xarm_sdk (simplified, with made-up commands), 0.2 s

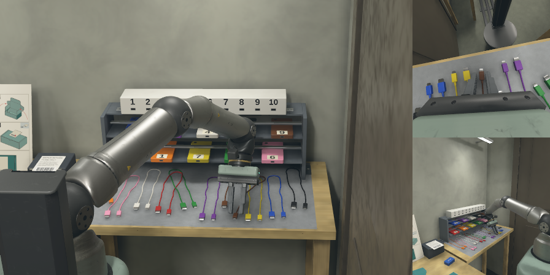R 540 -315 21, -54 6 -84, 12 99 0, 19. Camera -1126 -412 978, 91 9 -40, 9 -100 -3
arm.set_servo_cartesian([539.8, -314.6, 20.5, -179.9, -33.0, 173.3])
arm.set_gripper_position(149)

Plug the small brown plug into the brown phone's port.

arm.set_servo_cartesian([540.1, -314.1, 16.4, -179.9, -32.9, 173.2])
